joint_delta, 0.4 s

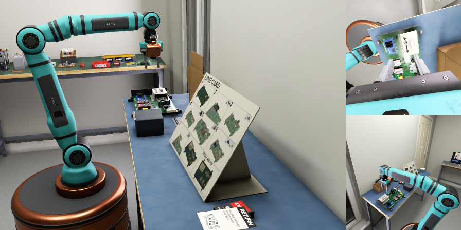R joints -20 -17 106 0 91 97, 455 146 1053, 0 0 -100, 97 24 0, 53. Base. Camera 663 -1567 1422, -6 94 -35, 100 6 -2

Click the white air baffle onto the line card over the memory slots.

done
